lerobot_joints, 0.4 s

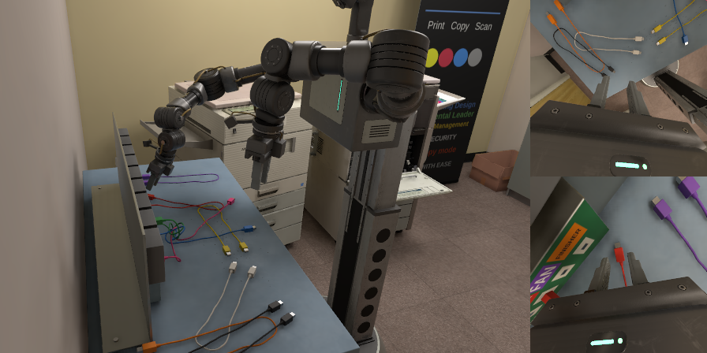R joints 73 25 -97 68 -65 -33 166, 653 -298 63, 34 -24 -91, -59 -81 0, 32. L joints 125 47 -117 116 -74 19 113, 481 322 351, 6 -6 -100, -70 -72 0, 32. Torso joints 878. Base. Camera 827 1155 789, -36 -83 -43, -93 37 6
{"right_j1.pos": 73.2, "right_j2.pos": 25.3, "right_j3.pos": -96.9, "right_j4.pos": 67.8, "right_j5.pos": -65.2, "right_j6.pos": -32.5, "right_j7.pos": 165.6, "right_grip.pos": 29, "left_j1.pos": 125.0, "left_j2.pos": 47.0, "left_j3.pos": -117.4, "left_j4.pos": 116.3, "left_j5.pos": -74.2, "left_j6.pos": 18.5, "left_j7.pos": 112.9, "left_grip.pos": 29, "t1.pos": 878.2, "forward.pos": 0.0, "left.pos": 0.0, "turn_left.pos": 0.0}

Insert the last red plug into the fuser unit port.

{"right_j1.pos": 71.8, "right_j2.pos": 25.1, "right_j3.pos": -95.8, "right_j4.pos": 66.0, "right_j5.pos": -64.0, "right_j6.pos": -33.1, "right_j7.pos": 163.4, "right_grip.pos": 29, "left_j1.pos": 124.9, "left_j2.pos": 47.0, "left_j3.pos": -117.4, "left_j4.pos": 116.3, "left_j5.pos": -74.2, "left_j6.pos": 18.4, "left_j7.pos": 112.8, "left_grip.pos": 29, "t1.pos": 878.9, "forward.pos": 0.1, "left.pos": 0.0, "turn_left.pos": 0.0}
